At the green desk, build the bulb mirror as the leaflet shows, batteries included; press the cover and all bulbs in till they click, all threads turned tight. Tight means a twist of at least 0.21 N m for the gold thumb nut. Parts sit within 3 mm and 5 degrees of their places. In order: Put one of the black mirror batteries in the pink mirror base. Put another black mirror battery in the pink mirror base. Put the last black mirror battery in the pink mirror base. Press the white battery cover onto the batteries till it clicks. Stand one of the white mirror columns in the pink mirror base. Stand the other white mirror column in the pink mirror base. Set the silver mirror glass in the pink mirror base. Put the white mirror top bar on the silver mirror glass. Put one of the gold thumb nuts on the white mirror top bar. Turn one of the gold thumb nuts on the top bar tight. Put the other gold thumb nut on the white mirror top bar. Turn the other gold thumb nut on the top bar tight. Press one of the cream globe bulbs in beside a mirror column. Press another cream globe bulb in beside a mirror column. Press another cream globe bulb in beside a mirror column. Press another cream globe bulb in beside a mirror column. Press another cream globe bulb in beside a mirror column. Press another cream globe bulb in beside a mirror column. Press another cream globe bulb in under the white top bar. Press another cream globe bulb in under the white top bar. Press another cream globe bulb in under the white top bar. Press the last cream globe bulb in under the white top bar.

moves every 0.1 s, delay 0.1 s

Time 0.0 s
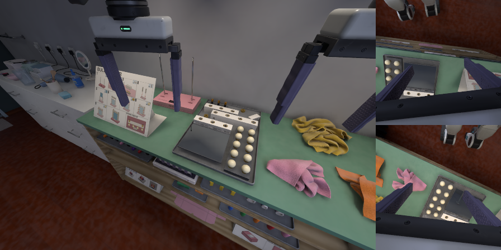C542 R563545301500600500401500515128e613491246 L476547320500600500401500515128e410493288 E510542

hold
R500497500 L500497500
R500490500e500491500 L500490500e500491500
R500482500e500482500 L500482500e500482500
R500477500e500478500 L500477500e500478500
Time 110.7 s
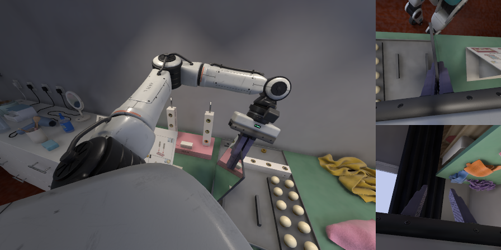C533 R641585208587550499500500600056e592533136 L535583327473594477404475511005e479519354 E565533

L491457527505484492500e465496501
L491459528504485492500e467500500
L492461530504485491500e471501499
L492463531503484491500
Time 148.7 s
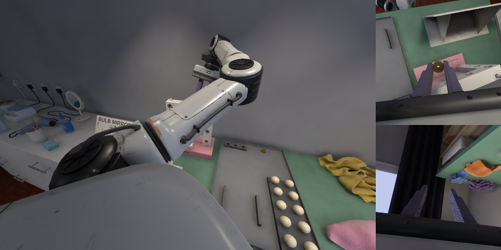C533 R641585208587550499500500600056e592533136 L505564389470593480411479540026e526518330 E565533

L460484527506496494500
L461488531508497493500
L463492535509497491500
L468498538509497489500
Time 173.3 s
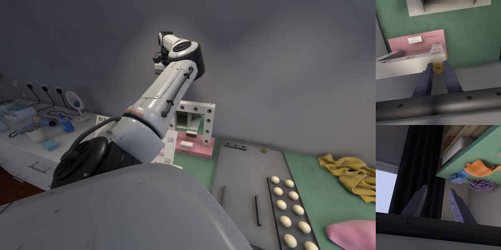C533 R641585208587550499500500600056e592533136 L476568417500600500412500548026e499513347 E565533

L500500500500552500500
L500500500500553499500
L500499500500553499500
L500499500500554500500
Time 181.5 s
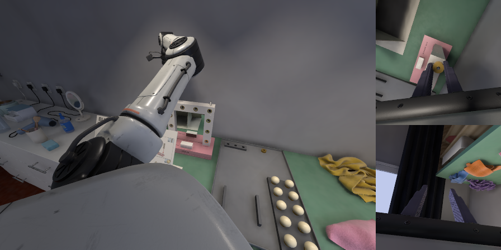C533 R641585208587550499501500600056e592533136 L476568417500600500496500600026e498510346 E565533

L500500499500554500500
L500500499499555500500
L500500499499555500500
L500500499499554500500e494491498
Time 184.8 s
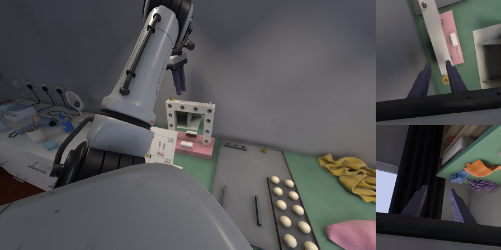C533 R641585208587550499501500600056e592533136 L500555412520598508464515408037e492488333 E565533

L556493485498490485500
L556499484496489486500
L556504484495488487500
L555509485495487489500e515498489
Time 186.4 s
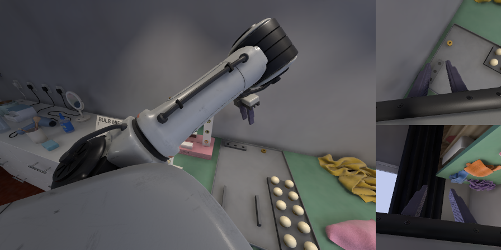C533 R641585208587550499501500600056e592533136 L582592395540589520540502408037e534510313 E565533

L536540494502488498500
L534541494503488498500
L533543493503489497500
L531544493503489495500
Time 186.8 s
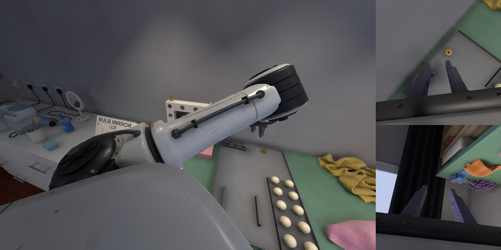C533 R641585208587550499500500600056e592533136 L599613392539587531557503418037e541526309 E565533

L528544494503488494500
L524539494502489494500
L517531495502492494500
L510519497502496496500
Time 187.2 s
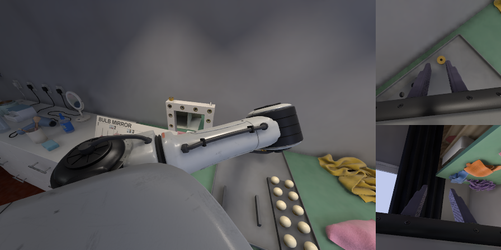C533 R641585208587550499500500600056e592533136 L607628390540583538568500427037e544540306 E565533

L504507499501498498500
hold
hold
hold
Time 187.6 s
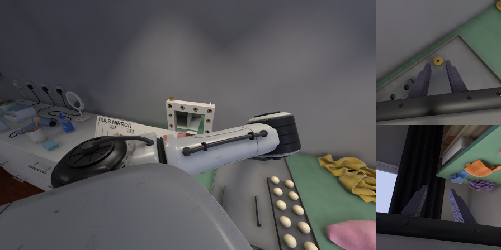C533 R641585208587550499500500600056e592533136 L609629390541582540569500428037e544542305 E565533

hold
hold
L499501501
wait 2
L500500500
hold
L500501501
L503507503
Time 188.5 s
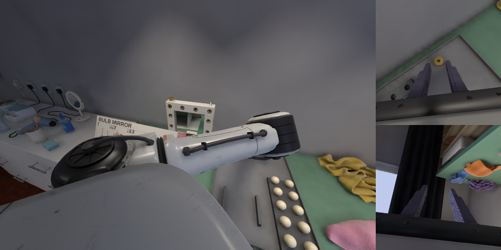C533 R641585208587550499500500600056e592533136 L608630390541582540569500428037e544542306 E565533

L506513505
L508515506501501500500
L508514507
L508513506
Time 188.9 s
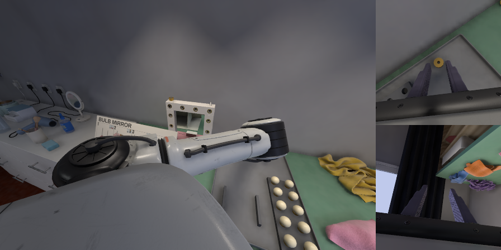C533 R641585208587550499500500600056e592533136 L611635392541582540569501427037e542550310 E565533

L506512506
L504508503
hold
hold
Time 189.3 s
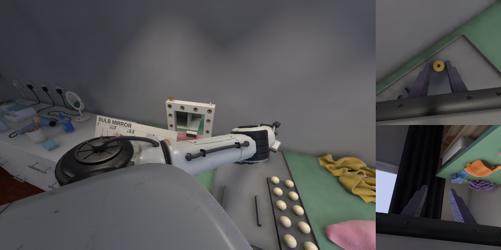C533 R641585208587550499500500600056e592533136 L613639394541582540569501427037e539556314 E565533

L500500500500500500463
hold
hold
hold
hold
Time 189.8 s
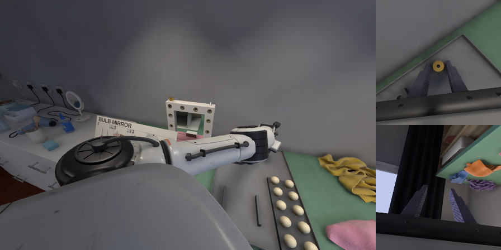C533 R641585208587550499501500600056e592533136 L613639394541582540569501427027e539556314 E565533

hold
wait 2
L500489500
L499477500
L494470501500503504500
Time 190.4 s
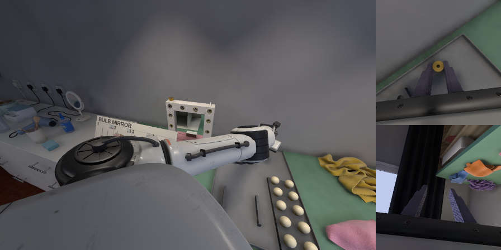C533 R641585208587550499500500600056e592533136 L613636394542582540569501427026e541552312 E565533

L486469503501506509500
L477466506501509511500
L472462505500512510500
L470459503498513507500
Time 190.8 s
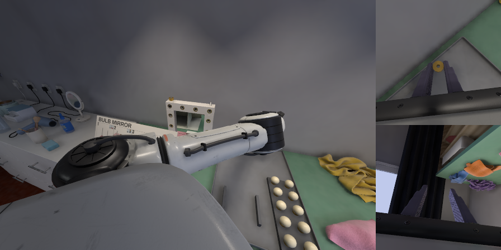C533 R641585208587550499501500600056e592533136 L605622396535586537560509421026e542539311 E565533

L470458502497513505500
L470459502496512503500e488458508
L470459502495512501500e484460510
L469459501495512499500
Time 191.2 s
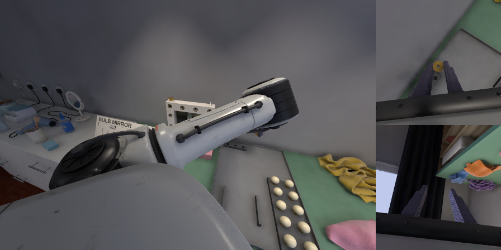C533 R641585208587550499500500600056e592533136 L593604396536589526543509410026e538520313 E565533

L469459501496511498500
L469459500496510498500
L469459500496510497500
L468460501496509497500
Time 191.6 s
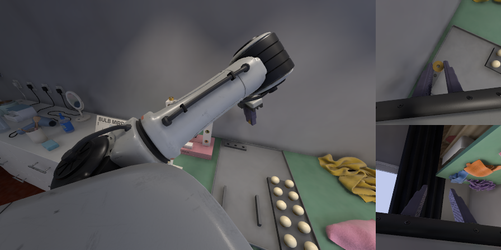C533 R641585208587550499500500600056e592533136 L577583396544589513526501404026e529506317 E565533

L467460501496508496500
L467461501497508496500
L465462502498508496500
L463464503499507496500
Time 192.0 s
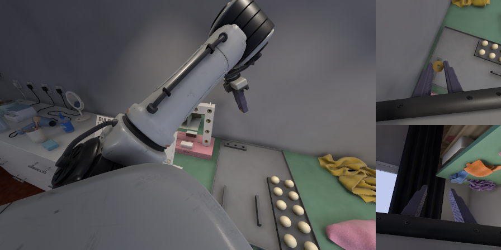C533 R641585208587550499500500600056e592533136 L563566397550586504514496401026e518495321 E565533

L461467503500506496500
L458473505501506496500
L456480508502507496500
L455494510503509497500
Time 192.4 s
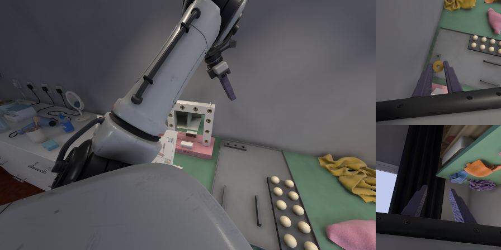C533 R641585208587550499500500600056e592533136 L544554399556583500504497400026e506488324 E565533

L457506511503510498500e471500520
L466512510502509499500e476505520
L477512507501507500500e485507517
L489508504
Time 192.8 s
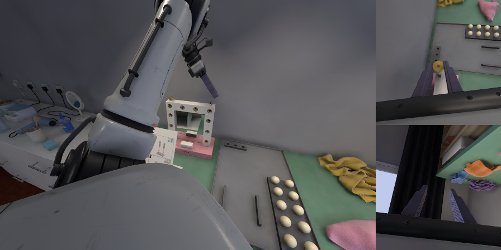C533 R641585208587550499500500600056e592533136 L530557402558582496492500400026e496489332 E565533

L497503501
L500500500500500500500
hold
L500501500
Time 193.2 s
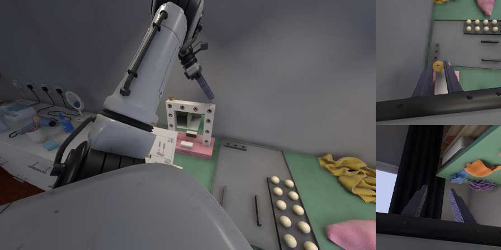C533 R641585208587550499500500600056e592533136 L528559403557582495490501400026e495490333 E565533

L501505501499500500500
L501510501
L501511501
L500510500500501500500
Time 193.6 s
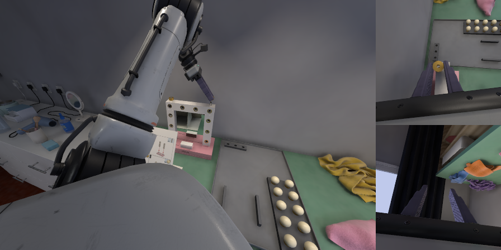C533 R641585208587550499500500600056e592533136 L529562403557582494490500400026e495492334 E565533

hold
hold
hold
L500502500
L500500500
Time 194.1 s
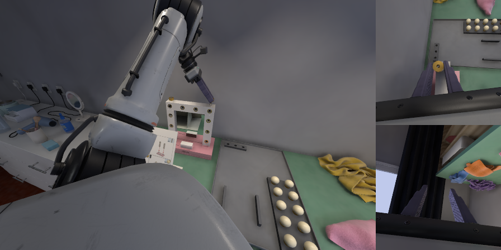C533 R641585208587550499500500600056e592533136 L529562403558582494489500401026e495492334 E565533

hold
L500501499
hold
hold
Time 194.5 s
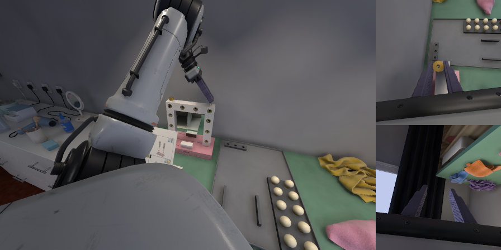C533 R641585208587550499500500600056e592533136 L529563403557582493489500401026e496492334 E565533

L501499501
L501499502
hold
L499501501
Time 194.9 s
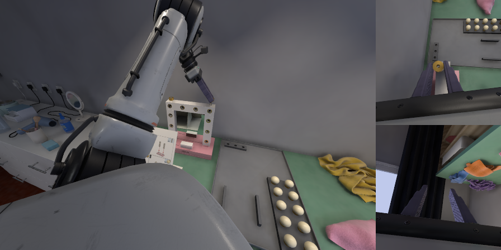C533 R641585208587550499500500600056e592533136 L529562403557582493489500401026e495492334 E565533

hold
L498501500
L498501499
L499501498
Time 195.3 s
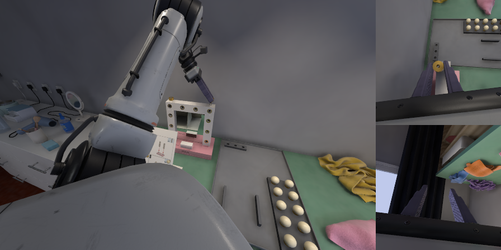C533 R641585208587550499500500600056e592533136 L528562403557582494489500401026e495492334 E565533

hold
L502500499
L503499500
L503499501
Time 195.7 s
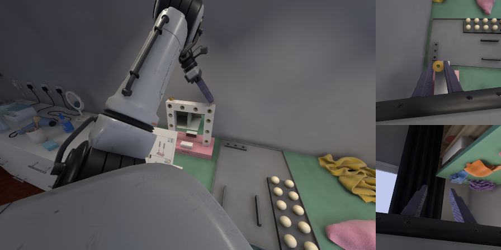C533 R641585208587550499501500600056e592533136 L529563403557582493489500401026e496492334 E565533

L501499503
L500500503
L499501502
L498501501
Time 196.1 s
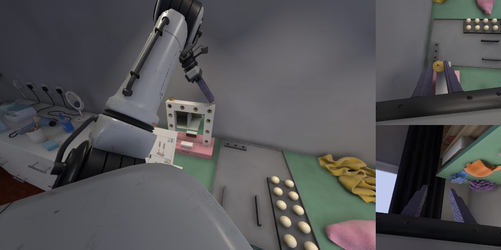C533 R641585208587550499500500600056e592533136 L529562404557582493489500401026e495492335 E565533

L497501499
L497501498
L500501498
L502502500
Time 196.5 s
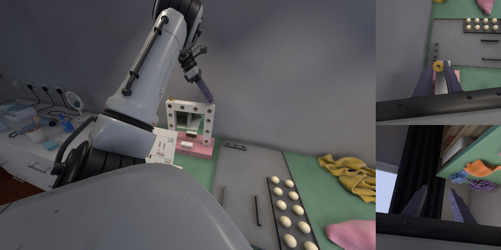C533 R641585208587550499500500600056e592533136 L528562403557582494489500401026e495492334 E565533

L502504500
L501506500
hold
hold
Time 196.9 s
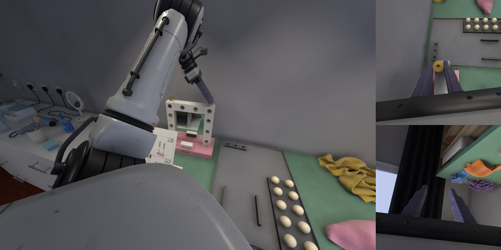C533 R641585208587550499500500600056e592533136 L529564403557582493489499401026e496492334 E565533

hold
L501503501
L501505501
L500504501
L500502501
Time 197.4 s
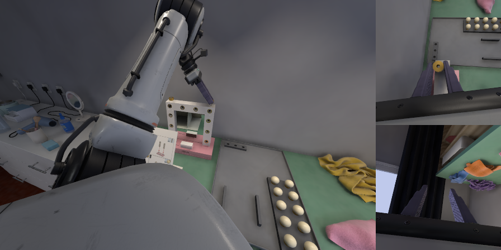C533 R641585208587550499500500600056e592533136 L529565403557582493489499401026e496493335 E565533

hold
hold
hold
L501500501500499500510
hold
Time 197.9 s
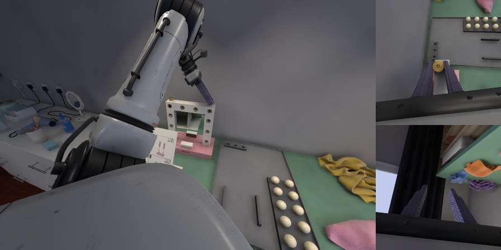C533 R641585208587550499500500600056e592533136 L529566403557582493489499401026e496493335 E565533

hold
hold
L500500500500500502500
L499500500501500506500
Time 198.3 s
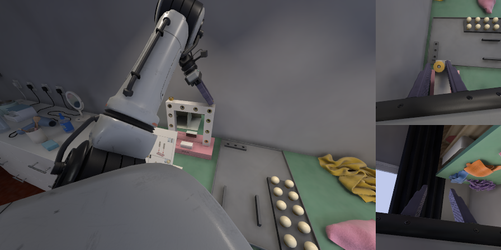C533 R641585208587550499500500600056e592533136 L529566403556582494490499401036e496493334 E565533

L500501500502500510500
L501501499502500513500
L500501499502500515500
L499500500502500516500
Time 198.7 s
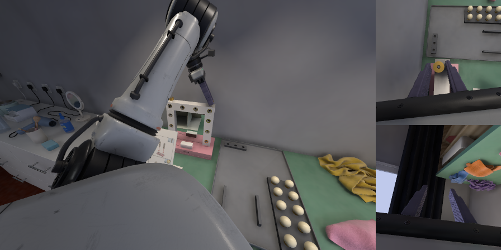C533 R641585208587550499501500600056e592533136 L529566403537593496490500401036e504494331 E565533

L499501500502500517500
L500502500501500517500
L500503500501500516500
L499503500502500515500
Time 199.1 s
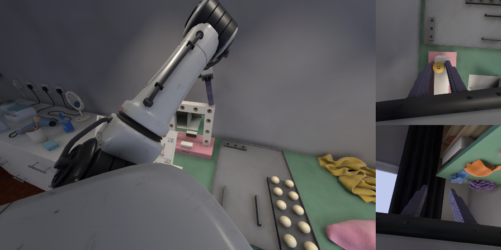C533 R641585208587550499501500600056e592533136 L528567403516599498490499401036e513499330 E565533

L499502500502500513500
L499501500501500510500
L499501500500489507500
L500500500500469503500
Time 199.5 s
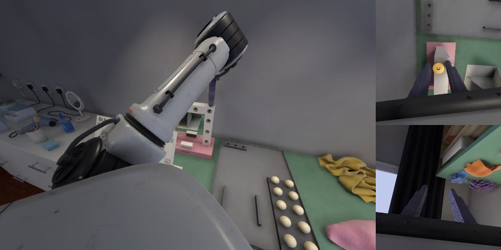C533 R641585208587550499500500600056e592533136 L528567403500600499496499400036e517503329 E565533

L500500500500455500500
L500500500500450500500
L500500500500449500500
L501500500500449500500
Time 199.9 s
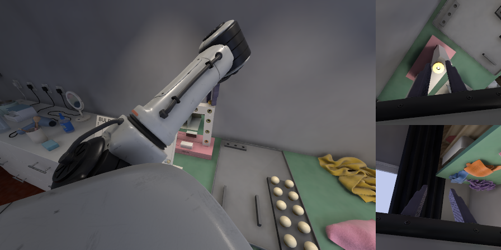C533 R641585208587550499500500600056e592533136 L528567403500600500570499429036e520506329 E565533

L500500500500449500500
L500500500500450500500
L500500501500450500500
L500500500500450500500
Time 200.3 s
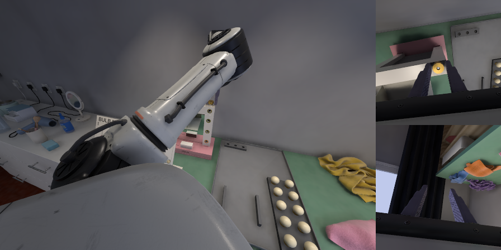C533 R641585208587550499500500600056e592533136 L528567403501600500600499497036e522509329 E565533

L500501500500450501500e502502499
L500500500500449501500
L500499500500449500500
L500500500500450500500
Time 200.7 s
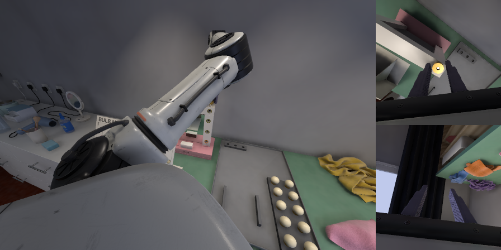C533 R641585208587550499501500600056e592533136 L528567403500600500574500567036e523510329 E565533

L500501500500450500500
L500501500500450500500
L500500500500449500500
L500500500500449500500
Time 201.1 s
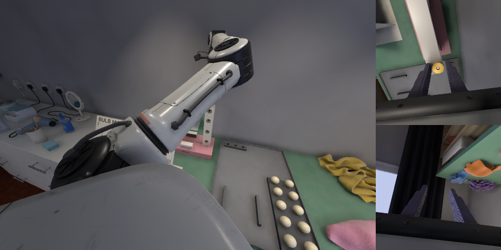C533 R641585208587550499501500600056e592533136 L528567403500600500517499599036e524513329 E565533

L500500500500450500500
L500500500500450500500
L499500500500449501500
L500500500499449500500
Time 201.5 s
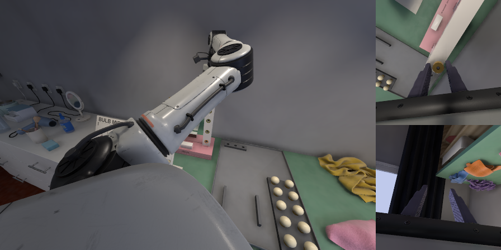C533 R641585208587550499500500600056e592533136 L528567403499600501437499577036e525515329 E565533

L500500500500461500500
L500500500500481500500
L500500500
hold
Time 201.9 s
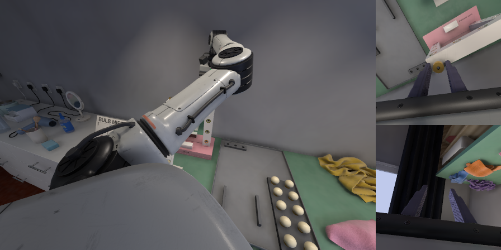C533 R641585208587550499500500600056e592533136 L528567403499600500419499558036e525516329 E565533

L500500500500501500463
L500500500
hold
hold
